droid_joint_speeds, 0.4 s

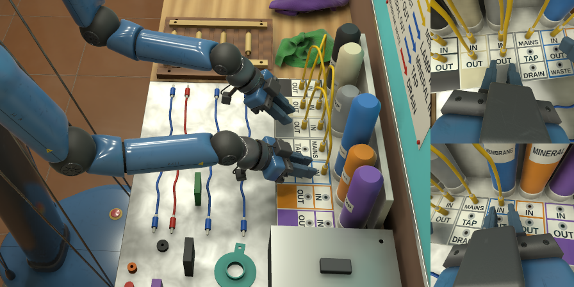R joints -14 12 72 -4 -25 -1, 681 -76 72, 84 17 -51, 25 -96 8, 24. L joints -15 9 84 -5 -49 1, 636 82 73, 70 -12 -71, -24 -97 -7, 24. Torso joints 786. Base. Camera 528 -812 1111, -5 61 -79, 100 6 -2

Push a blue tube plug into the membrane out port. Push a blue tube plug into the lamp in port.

[0.09, -0.07, 0.63, 0.13, -1.29, -0.91, 0.75, 0.06, 0.03, 0.36, 0.01, -0.99, -0.80, 0.74, 0.000, 0.000, 0.000, 0.000]
